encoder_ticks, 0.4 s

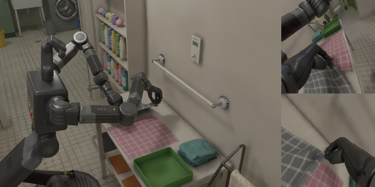R joints 89 19 -73 78 46 -78 44, 659 -69 854, 2 -12 -99, 98 17 0, 0, tips 15 43 123, 22 56 126, 4 54 125, -12 49 122, -28 51 109. L joints 129 21 -127 122 52 -15 60, 395 -61 854, 5 -17 -98, -30 94 -18, 0, tips 11 -52 119, 20 -45 123, 4 -59 128, -13 -48 122, -27 -50 109. Torso joints 183. Base. Camera -91 -1461 1841, 37 78 -50, 90 -44 -2
3056,2268,1214,2932,2576,1155,2543,0,15,43,123,22,56,126,4,54,125,-12,49,122,-28,51,109,3511,2287,606,3433,2645,1878,2735,0,11,-52,119,20,-45,123,4,-59,128,-13,-48,122,-27,-50,109,183,0,0,2048

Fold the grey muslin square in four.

3045,2312,1233,2951,2589,1173,2522,0,16,53,119,21,46,122,4,51,123,-12,49,122,-28,51,109,3536,2226,599,3400,2694,1888,2738,0,19,-68,111,20,-35,118,5,-45,121,-13,-48,122,-27,-50,109,183,0,0,2048
